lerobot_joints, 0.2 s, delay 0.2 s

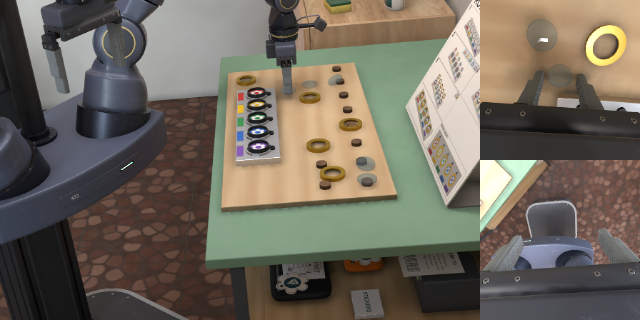R joints 79 -35 84 97 14 89 3, 335 -100 1134, 0 0 -100, 0 -100 0, 110. L joints 43 20 -22 107 -3 36 -22, 238 547 831, 0 0 -100, 62 -79 0, 47. Torso joints 487. Camera 1263 -812 1583, -58 65 -49, 78 62 -9
{"right_j1.pos": 78.9, "right_j2.pos": -34.6, "right_j3.pos": 84.4, "right_j4.pos": 96.6, "right_j5.pos": 14.4, "right_j6.pos": 88.8, "right_j7.pos": 3.3, "right_grip.pos": 100, "left_j1.pos": 43.1, "left_j2.pos": 20.5, "left_j3.pos": -21.7, "left_j4.pos": 106.9, "left_j5.pos": -3.3, "left_j6.pos": 36.0, "left_j7.pos": -22.0, "left_grip.pos": 43, "t1.pos": 486.6}

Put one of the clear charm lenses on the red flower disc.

{"right_j1.pos": 78.9, "right_j2.pos": -34.6, "right_j3.pos": 84.4, "right_j4.pos": 96.6, "right_j5.pos": 14.4, "right_j6.pos": 88.8, "right_j7.pos": 3.3, "right_grip.pos": 100, "left_j1.pos": 43.4, "left_j2.pos": 21.3, "left_j3.pos": -21.6, "left_j4.pos": 106.8, "left_j5.pos": -2.9, "left_j6.pos": 35.4, "left_j7.pos": -21.9, "left_grip.pos": 28, "t1.pos": 486.6}
